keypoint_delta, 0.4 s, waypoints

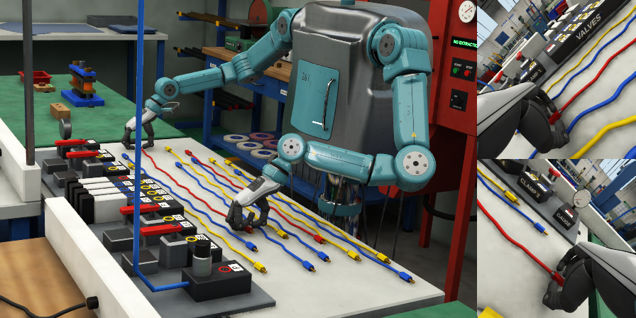R -288 638 2244, 4 100 2, -91 4 -41, 13, tips 17 27 106, 18 66 106, 6 44 74. L 60 634 1584, 4 100 2, 88 -5 47, 10, tips 17 -29 106, 18 -65 107, 6 -43 74. Base. Camera 633, 2 28 96, 100 -6 0

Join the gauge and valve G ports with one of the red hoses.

R501504500505500504497501500t501500500i499503502m500500500 L495506498497499498504499502t500500500i500500500m500500500 B500500500
